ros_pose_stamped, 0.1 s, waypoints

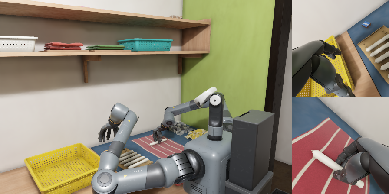R 619 -224 25, 0 -1 -100, 99 -12 0, 13, tips 16 32 124, 25 61 125, 6 61 125, -14 61 120. L 513 247 201, 0 0 -100, -100 0 0, 96, tips 17 13 122, 29 -106 123, 6 -107 125, -18 -107 121. Base. Camera -389 834 663, 72 -67 -20, -69 -73 -2
right_pose: {position: {x: 0.6192, y: -0.2236, z: 0.0250}, orientation: {x: 0.748, y: 0.663, z: -0.002, w: 0.003}}
right_gripper: {position: 0.0132}
right_thumb: {thumb_x: 0.0163, thumb_y: 0.0316, thumb_z: 0.1238}
right_index: {index_x: 0.0248, index_y: 0.0611, index_z: 0.1251}
right_middle: {middle_x: 0.0056, middle_y: 0.0615, middle_z: 0.1249}
right_ring: {ring_x: -0.0139, ring_y: 0.0612, ring_z: 0.1204}
left_pose: {position: {x: 0.5134, y: 0.2475, z: 0.2007}, orientation: {x: -0.707, y: 0.707, z: 0.000, w: 0.000}}
left_gripper: {position: 0.0960}
left_thumb: {thumb_x: 0.0169, thumb_y: 0.0127, thumb_z: 0.1219}
left_index: {index_x: 0.0291, index_y: -0.1060, index_z: 0.1235}
left_middle: {middle_x: 0.0056, middle_y: -0.1069, middle_z: 0.1246}
left_ring: {ring_x: -0.0180, ring_y: -0.1070, ring_z: 0.1210}
base: {forward: 0.0000, left: 0.0000, turn_left: 0.000}

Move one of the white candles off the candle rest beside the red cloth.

right_pose: {position: {x: 0.6196, y: -0.2234, z: 0.0199}, orientation: {x: 0.745, y: 0.667, z: -0.003, w: 0.003}}
right_gripper: {position: 0.0011}
right_thumb: {thumb_x: 0.0183, thumb_y: 0.0439, thumb_z: 0.1210}
right_index: {index_x: 0.0240, index_y: 0.0534, index_z: 0.1227}
right_middle: {middle_x: 0.0056, middle_y: 0.0574, middle_z: 0.1239}
right_ring: {ring_x: -0.0139, ring_y: 0.0608, ring_z: 0.1210}
left_pose: {position: {x: 0.5132, y: 0.2475, z: 0.2008}, orientation: {x: -0.707, y: 0.707, z: 0.000, w: 0.000}}
